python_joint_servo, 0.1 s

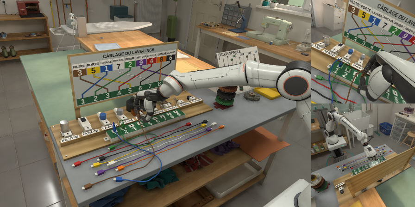R joints -25 33 80 -26 31 36, 768 339 92, 5 21 -98, 100 -3 5, 1, tips 24 50 154, 26 81 156, 9 64 89, -14 61 80, -31 59 73. Torso joints 401. Base. Camera -19 811 727, 70 -50 -51, -55 -83 6
arm.servo_j([-0.445, 0.582, 1.399, -0.451, 0.541, 0.631])
arm.gripper.move(0.001)
arm.move_thumb(0.024, 0.050, 0.154)
arm.move_index(0.026, 0.081, 0.156)
arm.move_middle(0.009, 0.064, 0.089)
arm.move_ring(-0.014, 0.061, 0.080)
arm.move_little(-0.031, 0.059, 0.073)
torso.move(0.401)
base.move(0.000, 0.000, 0.000)

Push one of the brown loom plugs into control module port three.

arm.servo_j([-0.442, 0.623, 1.351, -0.439, 0.541, 0.621])
arm.gripper.move(0.000)
arm.move_thumb(0.028, 0.075, 0.141)
arm.move_index(0.031, 0.058, 0.142)
arm.move_ring(-0.014, 0.061, 0.079)
